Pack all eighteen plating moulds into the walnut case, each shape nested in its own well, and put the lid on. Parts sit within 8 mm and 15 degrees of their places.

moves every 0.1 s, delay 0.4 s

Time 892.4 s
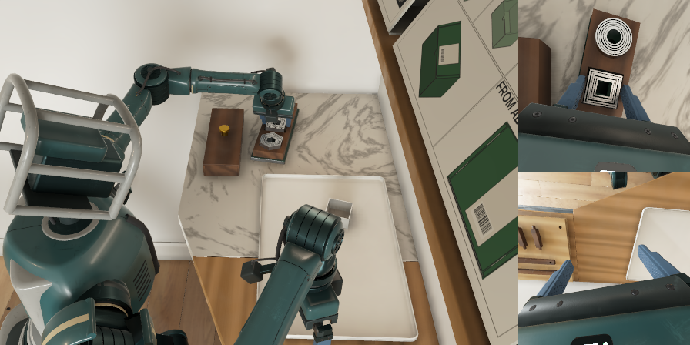C541 R515688376500600500474500597110e477666320 L511735586510587549598500479061e431685554

L522499448500502501500e525492484
L522501449e526495483
L523501448500502500500e528495481
L523500448e528495478
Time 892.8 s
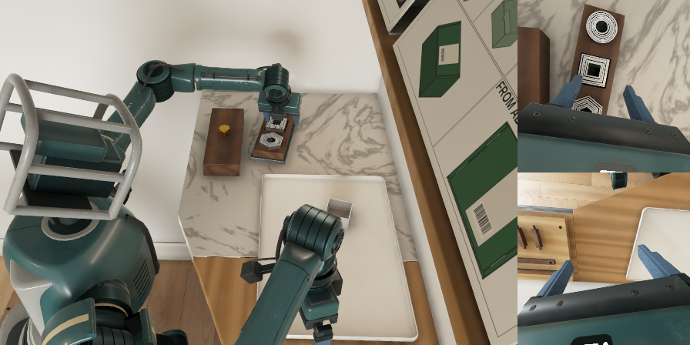C541 R515688376500600500474500597110e477666320 L518728571511587549598500478071e438680549

L522500448499502500500e528496476
L522501449e529497473
L523500449500502500500
L523500449
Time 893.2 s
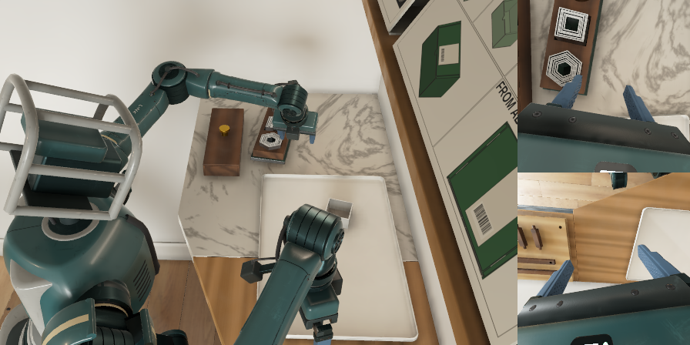C541 R515688376500600500474500597110e477666320 L527728549512586549597500475071e449678540

L522500448500502500500
L522500448
L521502453500501500500e523502461
L519506458500502500500e520504463
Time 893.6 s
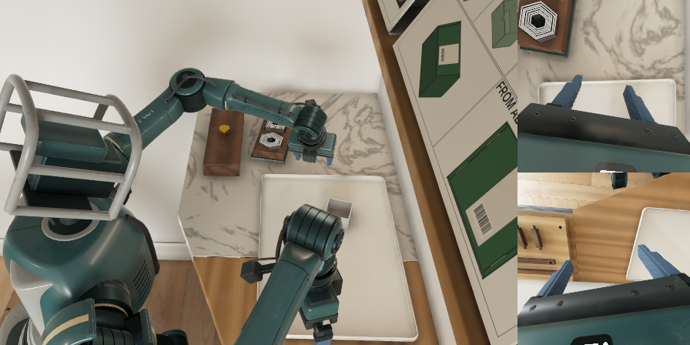C541 R515688376500600500474500597110e477666320 L537728526514587548596500473071e462678527

L514510469e514507473
L508515482
L504513493
hold
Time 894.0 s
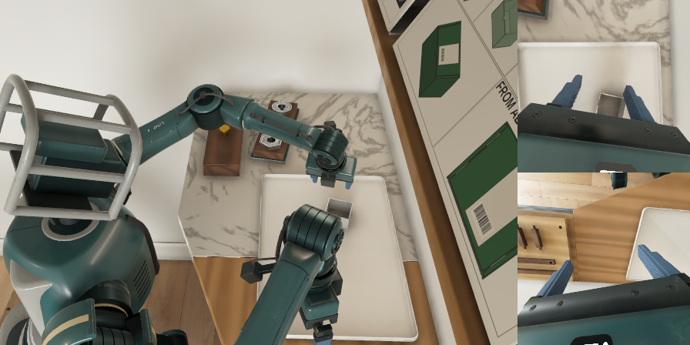C541 R515688376500600500474500597110e477666320 L546729505514587548596500471071e472679511

hold
hold
L498506499
L497512498
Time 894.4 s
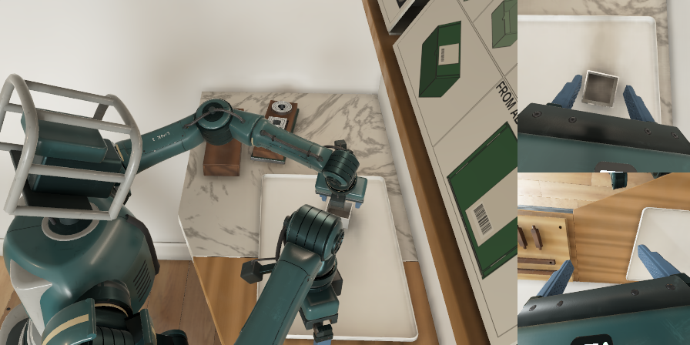C541 R515688376500600500474500597110e477666320 L549734497515587548596500470071e474682506

L497513499
L499509500
L500505500
L500502500
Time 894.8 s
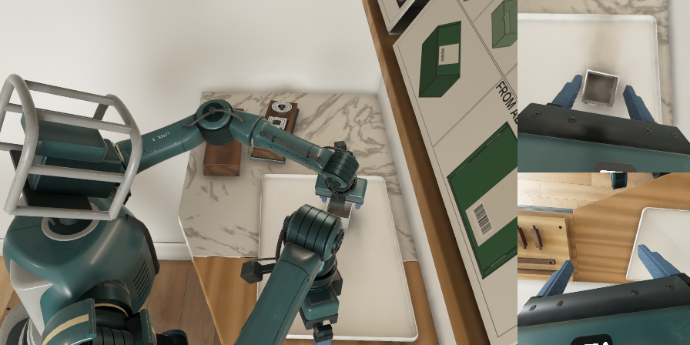C541 R515688376500600500474500597110e477666320 L548736497515587548595500470071e474683507

hold
L500500500500500500480
hold
hold
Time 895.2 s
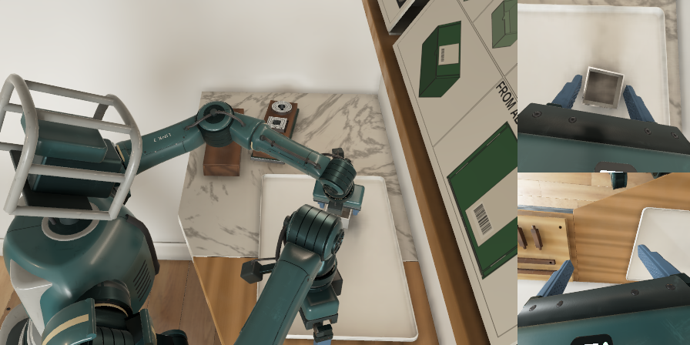C541 R515688376500600500474500597110e477666320 L548739497515587548595500470071e474684508

hold
L500498500
L500485500
L500470501
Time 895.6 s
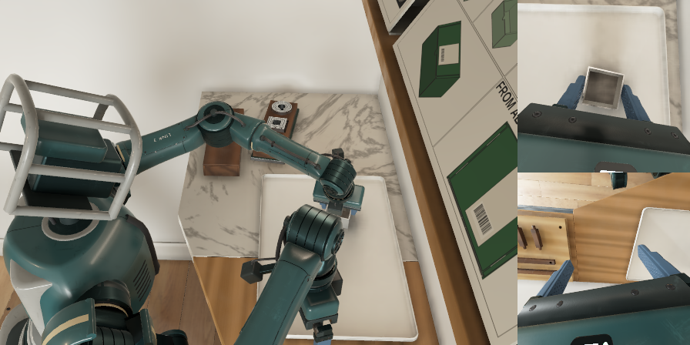C541 R515688376500600500474500597110e477666320 L548739497515587548595500470060e474684508

L498458506
L494456515500499500500e490477506
L487469530e484480521
L481487543500499500500e479489535
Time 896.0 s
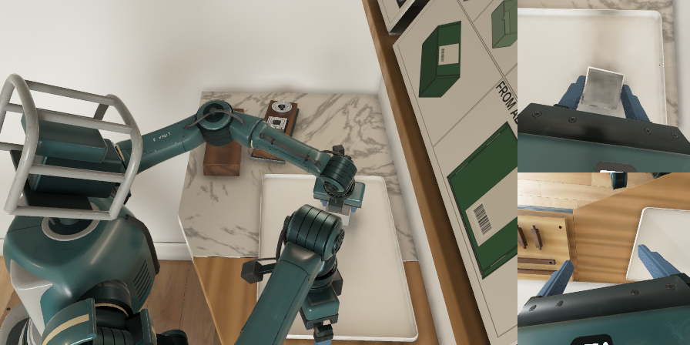C541 R515688376500600500474500597110e477666320 L548733497515587548595500470059e474682508

L479497550500498500500e476496540
L479499550500498500500e475498537
L479500550500498500500e473500535
L478500550e474502532
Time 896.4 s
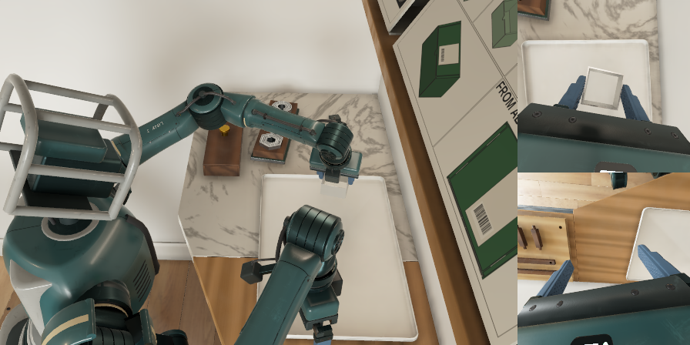C541 R515688376500600500474500597110e477666320 L543720509515587548596500471059e467674516

L478500551500498500500e473501529
L479500550
L479500550500498500500
L479500550
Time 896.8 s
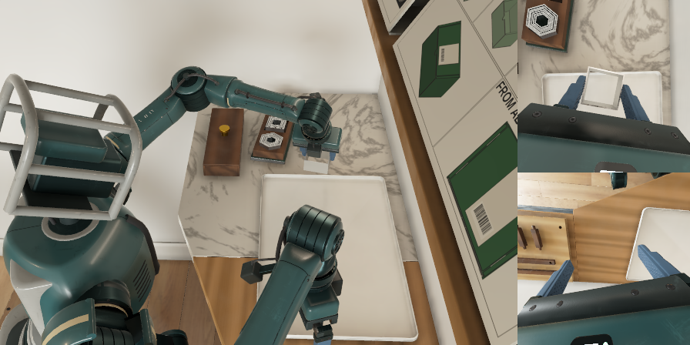C541 R515688376500600500474500597110e477666320 L534720531513587548596500474059e456674532

L479500549501499500500
L480499546501499500500
L482499542500498500500e481501511
L484500538500498500500
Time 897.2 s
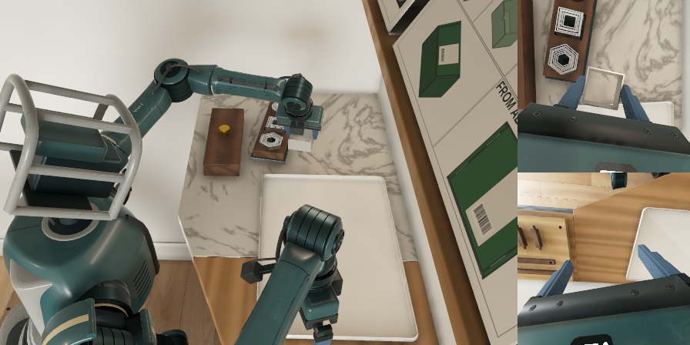C541 R515688376500600500474500597110e477666320 L525720553512587548597500476059e445676543

L486501534
L487502531
L489506525500499500500
L492510520
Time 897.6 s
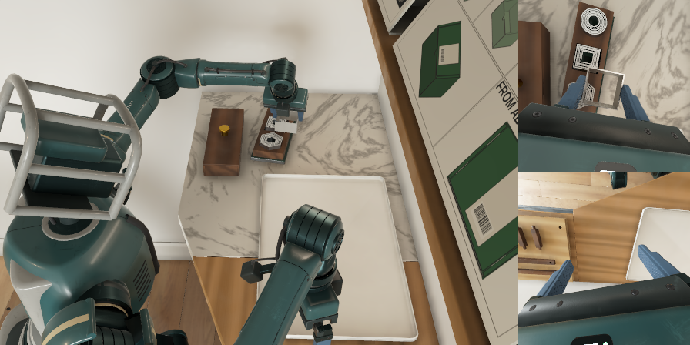C541 R515688376500600500474500597110e477666320 L517720572511587548598500478059e436678549

L495512513
L497513507
L498511503
L499508501
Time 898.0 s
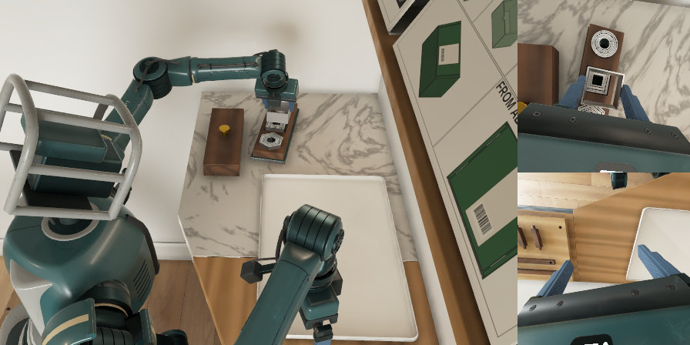C541 R515688376500600500474500597110e477666320 L512722584510587548598500479059e432681552

hold
hold
hold
L500501500
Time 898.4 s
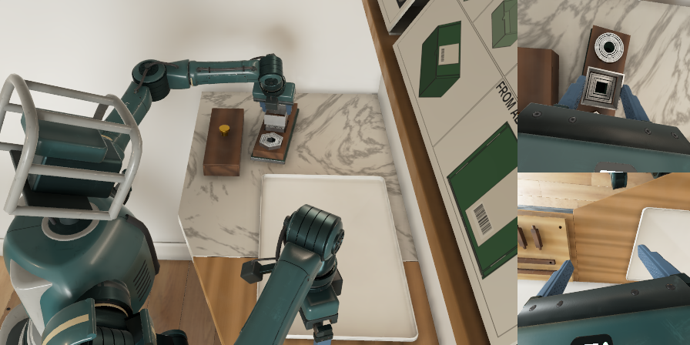C541 R515688376500600500474500597110e477666320 L511727586510587549598500479059e431683553

L501502500
L501503500
L500504500
L500505500
L500505500
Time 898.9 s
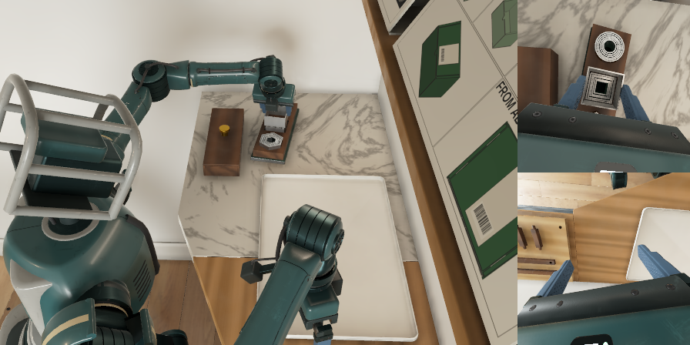C541 R515688376500600500474500597110e477666320 L512728586510587549598500479059e431683553

L500504500
L500504500
L500504500
L500504500
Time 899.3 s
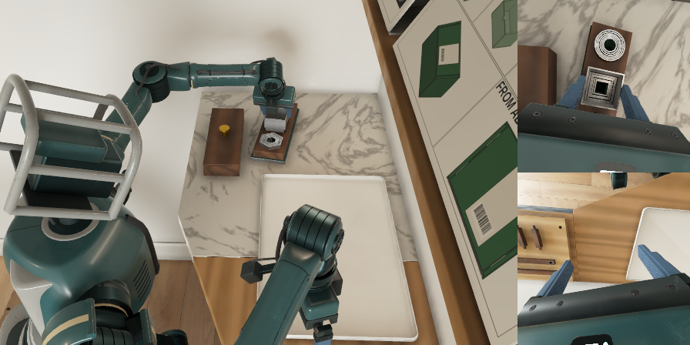C541 R515688376500600500474500597110e477666320 L512730586510587549598500479059e431684553

L500505499
L500506499
L500506500
L499505501
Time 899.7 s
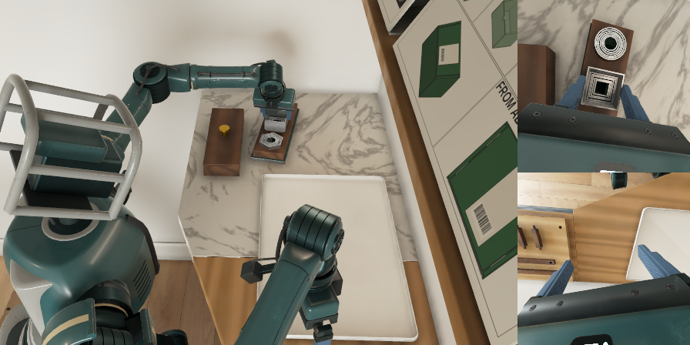C541 R515688376500600500474500597110e477666320 L512732586510587549598500479059e431685553

L499505500
L500505500
L500506500
L500506500
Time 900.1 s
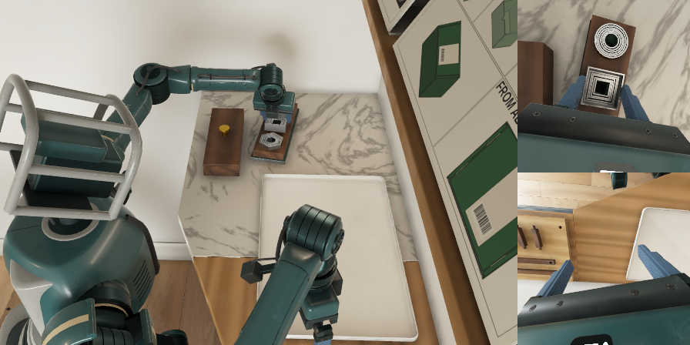C541 R515688376500600500474500597110e477666320 L512734586510587549598500479059e431686554

L500504500
L500502500
hold
hold
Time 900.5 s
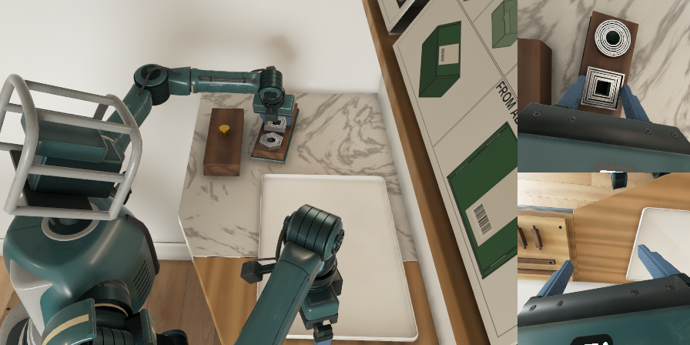C541 R515688376500600500474500597110e477666320 L512737586510587549598500479059e431687554

hold
L500500500500500500510
L500500500500500500508
hold
hold
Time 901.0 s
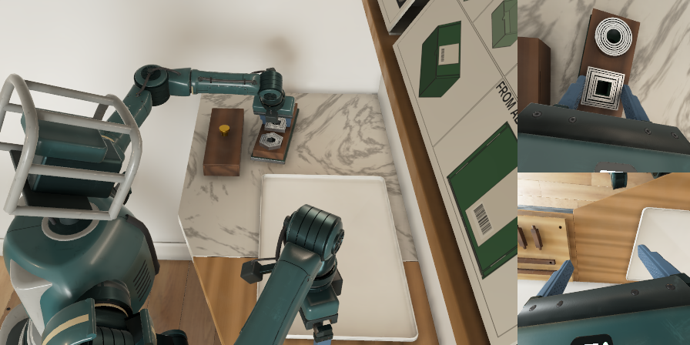C541 R515688376500600500474500597110e477666320 L512737586510587549598500479059e431687554

L500494500e499495499
L500482500e500491498
L494476498500503500474e491491501
L484477493500509500500
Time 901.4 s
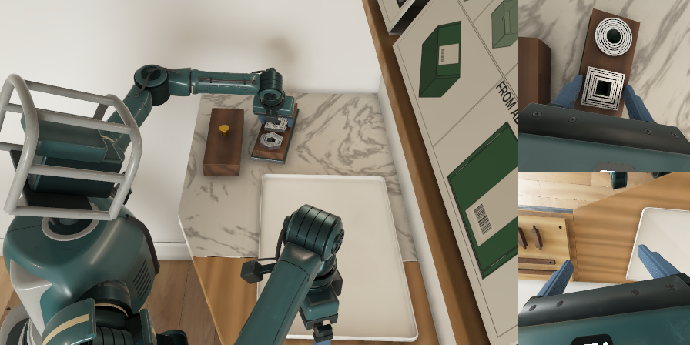C541 R515688376500600500474500597110e477666320 L512737586510587549598500479069e431687554

L475484490500514500500
L471492488500516500500
L469498488500517500500
L468500488500517500500
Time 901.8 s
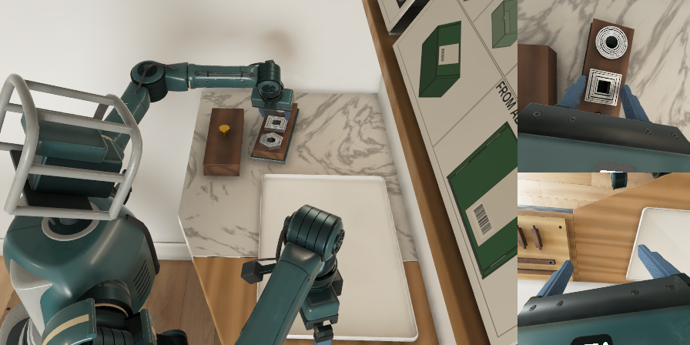C541 R515688376500600500474500597110e477666320 L508729584513587548596500473050e426684555

L468500487500517500500
L468500487500518500500
L469500487500518500500
L469500487500517500500
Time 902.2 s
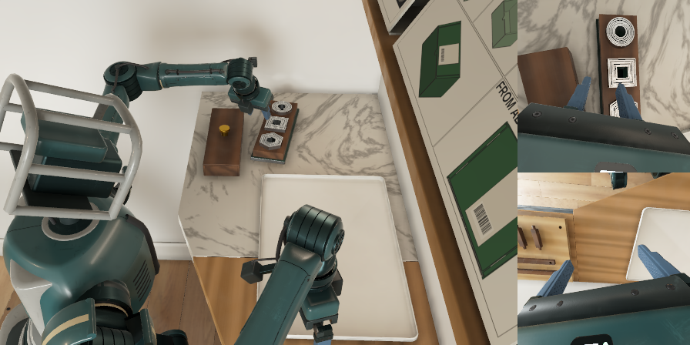C541 R515688376500600500474500597110e477666320 L495727579525586543587500450043e407689560

L472500489500515500500
L478501491500512500500
L486501494500508500500
hold
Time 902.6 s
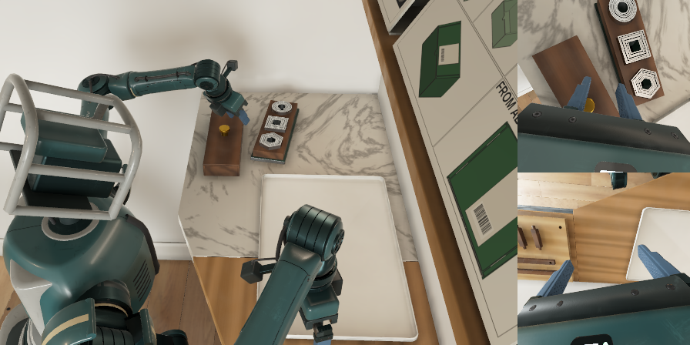C541 R515688376500600500474500597110e477666320 L481727574536586536571500429043e389699560

hold
hold
L500507501499499501500
L500513502499499502500
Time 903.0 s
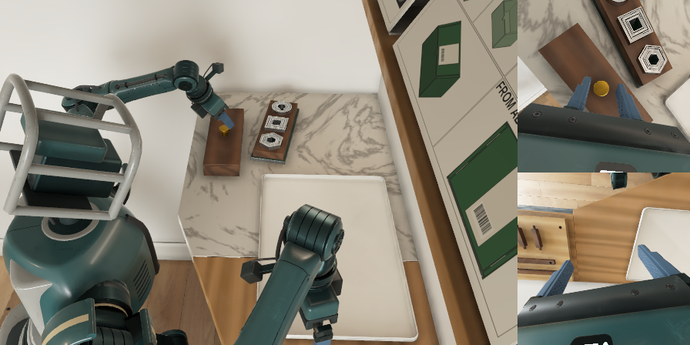C541 R514688376500600500474500597110e477666320 L475727571540586531561500421043e382705558

L500516502
L500515501
L500511500
L500508499
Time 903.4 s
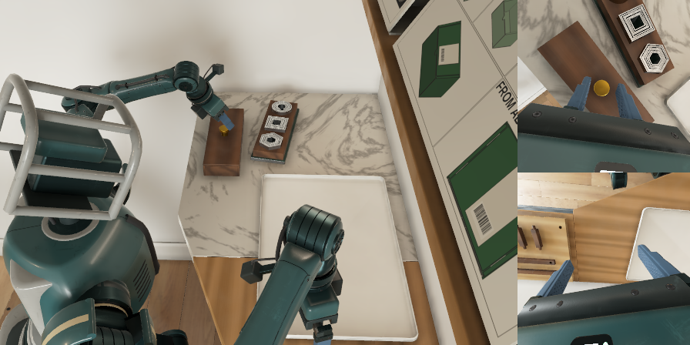C541 R515688376500600500474500597110e477666320 L475730572539587531562500422043e382705558

L500505500
hold
hold
L500500500500499500460
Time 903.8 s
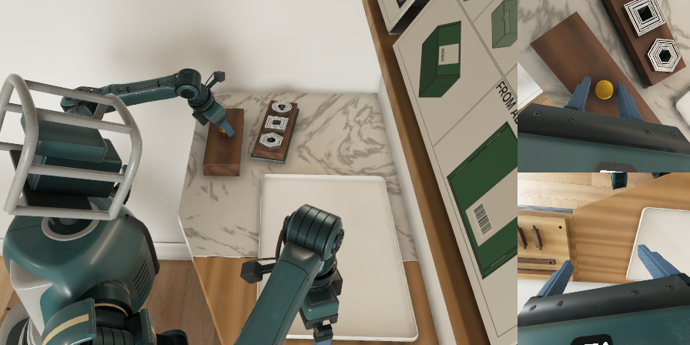C541 R515688376500600500474500597110e477666320 L475735572538587531562500421043e381706557

L500500500500499500460
L500500500500500500460
L500500500500500500466
hold
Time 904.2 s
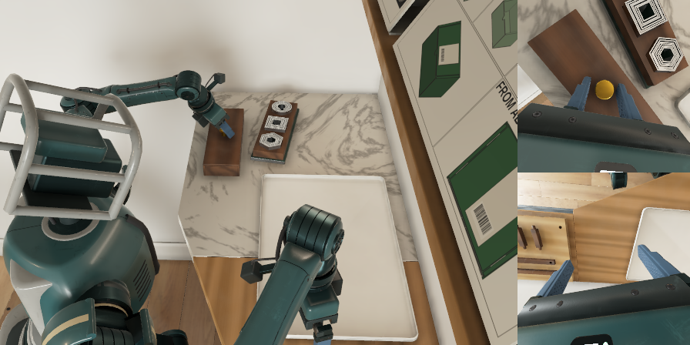C541 R515688376500600500474500597110e477666320 L475735572538587531562500422043e381706557

hold
L500498500
L500490500
L500479500
L501468500
L503462500500501500500
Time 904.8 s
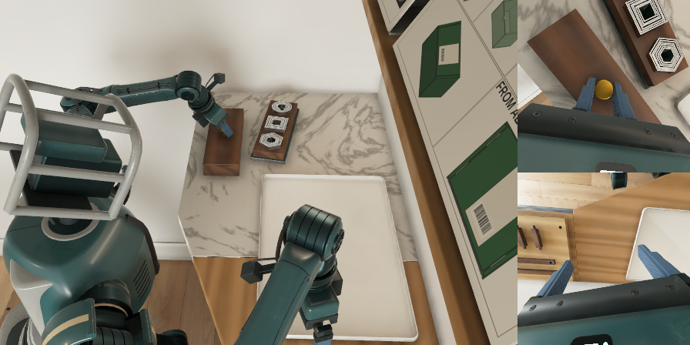C541 R515688376500600500474500597110e477666320 L475735572538587531563500422029e381706557

L513466502500504500500
L525475504500507500500
L533487505500509499500
L533496505501509499500e521481501
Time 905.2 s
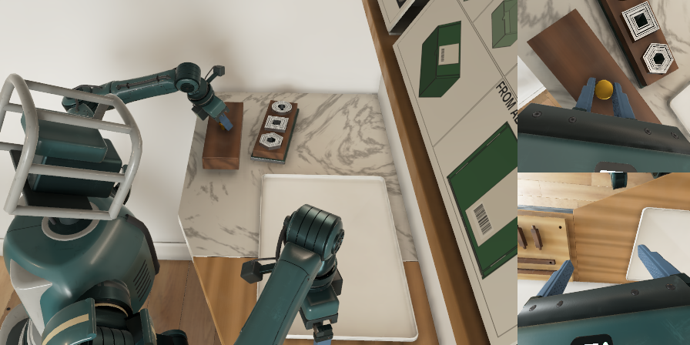C541 R515688376500600500474500597110e477666320 L475725572538587531563500422028e384703558

L527502504501507499500e517486501
L520505504501505499500e511491500
L511510502500503500500e505497500
L505507501e501500500
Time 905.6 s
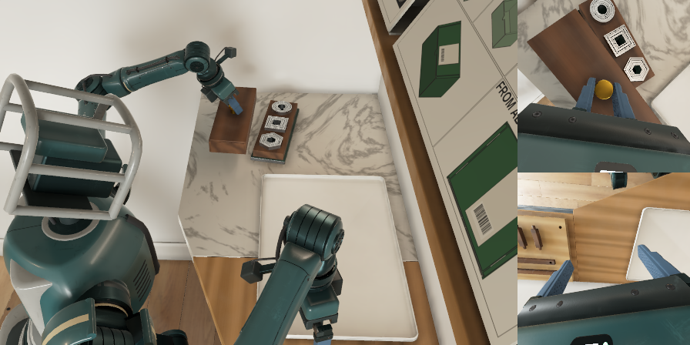C541 R515688376500600500474500597110e477666320 L486717574541587526554499416028e394695560

L501505500e500501500
Le500503501
hold
hold
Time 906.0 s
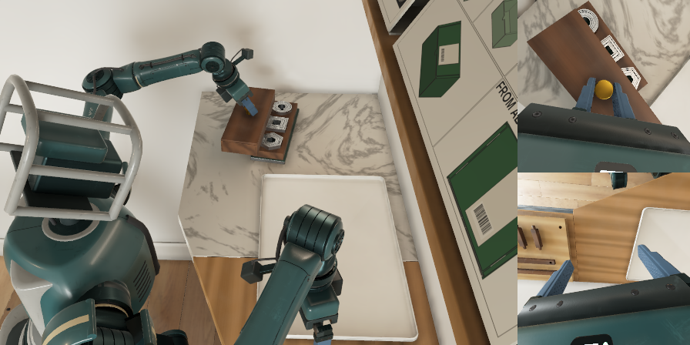C541 R515688376500600500474500597110e477666320 L494720575543587524548500412028e397693560

hold
L507495504
L516491509
L525493514e523484498
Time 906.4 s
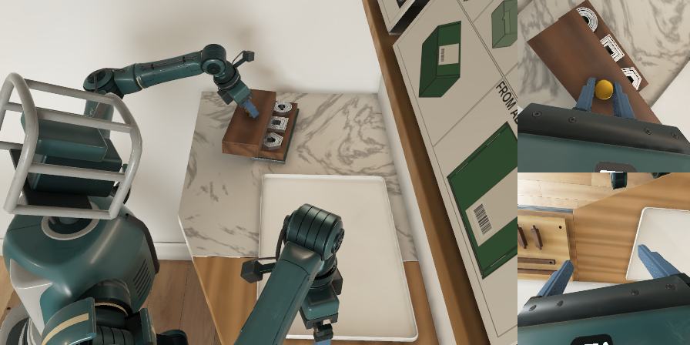C541 R515688376500600500474500597110e477666320 L494721575543587524548500412028e397693560

L529497517
L528498517
L525500514
L519503511
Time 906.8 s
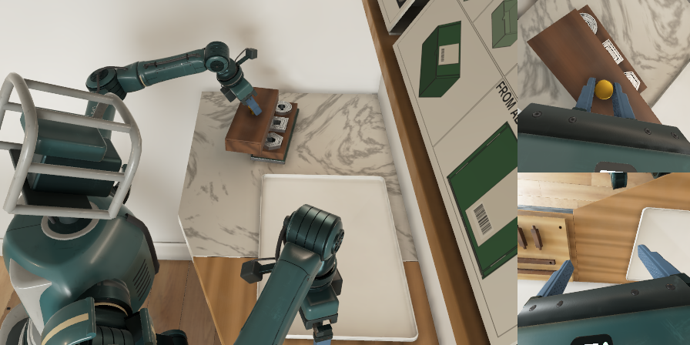C541 R515688376500600500474500597110e477666320 L498719577543587523548500412028e404689560

L513507507
L506508504
L502507501
hold
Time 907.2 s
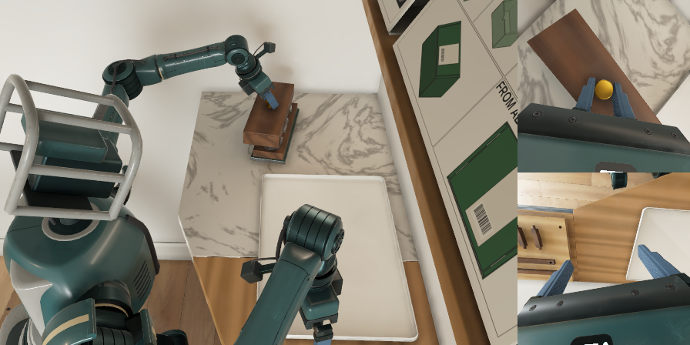C541 R515688376500600500474500597110e477666320 L510719584543587523548500412028e415686558

L499501500
hold
hold
hold
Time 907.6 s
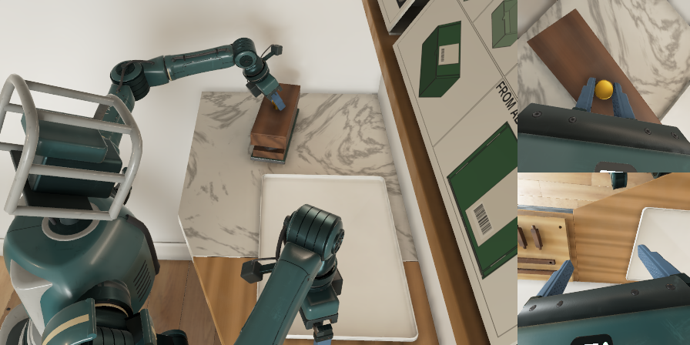C541 R515688376500600500474500597110e477666320 L513722585543587524548500412028e416686558

L500501499
L500502499501501500500
L500504499502501500500
L499504498502500500500
L499504498502500499500
